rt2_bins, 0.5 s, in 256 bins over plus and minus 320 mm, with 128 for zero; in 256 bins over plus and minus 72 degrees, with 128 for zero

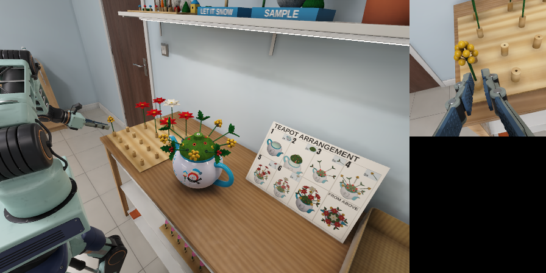R 302 600 98, 83 6 -55, 9 -100 3, 17. Base. Camera 136 -513 666, 54 65 -53, 78 -62 4

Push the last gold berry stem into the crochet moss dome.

0 129 130 127 130 127 128 224 128 128 128
